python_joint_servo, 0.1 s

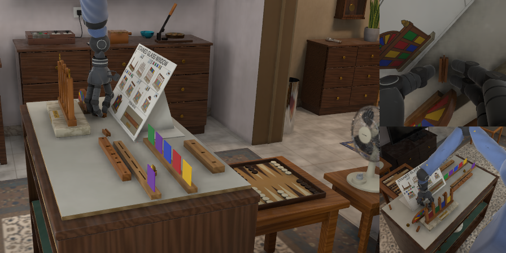R joints 109 14 -127 107 -55 10 -42, 692 1 39, -1 -1 -100, -74 -67 2, 27, tips 0 -25 177, 15 24 178, -15 24 178. Torso joints 687. Base. Camera 349 -1748 610, 36 87 -34, 93 -37 4
arm.servo_j([1.909, 0.238, -2.218, 1.869, -0.959, 0.169, -0.731])
arm.gripper.move(0.027)
arm.move_thumb(0.000, -0.025, 0.177)
arm.move_index(0.015, 0.024, 0.178)
arm.move_middle(-0.015, 0.024, 0.178)
torso.move(0.687)
base.move(0.000, 0.000, 0.000)

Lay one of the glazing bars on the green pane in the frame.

arm.servo_j([1.903, 0.237, -2.219, 1.867, -0.956, 0.161, -0.731])
arm.gripper.move(0.026)
